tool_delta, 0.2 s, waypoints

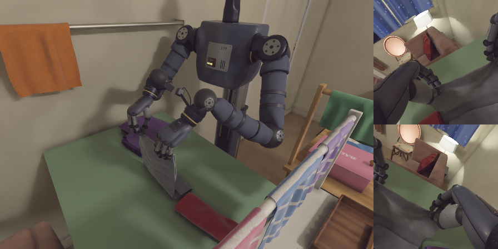R -164 426 631, 6 97 -22, -76 -10 -64, 0, tips 17 41 123, 22 56 125, 3 56 125, -12 50 121, -28 52 109. L -65 426 513, -21 97 9, 76 10 64, 0, tips 15 -42 123, 20 -58 125, 5 -56 125, -13 -51 122, -28 -53 109. Base. Camera 1441, 1 53 85, 100 -3 0

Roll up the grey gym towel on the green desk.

R500500500500500500499t502525488i498484493m501492497r500500500l500500500 L500500500t503478490i499516494m500506497r500500500
